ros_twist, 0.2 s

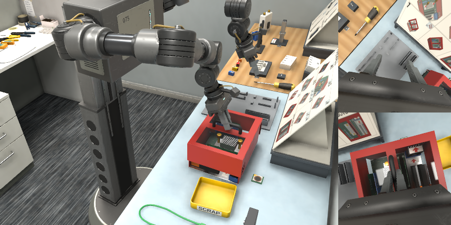R 527 -25 148, 42 3 -91, 8 -100 0, 11. L 491 319 213, 33 23 -91, 57 -82 0, 68. Base. Camera 853 -891 857, -45 68 -58, 84 54 -3

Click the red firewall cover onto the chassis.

right_twist: {linear: {x: 0.001, y: 0.000, z: -0.070}, angular: {x: 0.00, y: 0.00, z: 0.00}}
right_gripper: {position: 0.000}
left_twist: {linear: {x: 0.000, y: 0.000, z: 0.000}, angular: {x: 0.00, y: 0.00, z: 0.00}}
left_gripper: {position: 0.068}
cmd_vel: {linear: {x: 0.000, y: 0.000}, angular: {z: 0.00}}
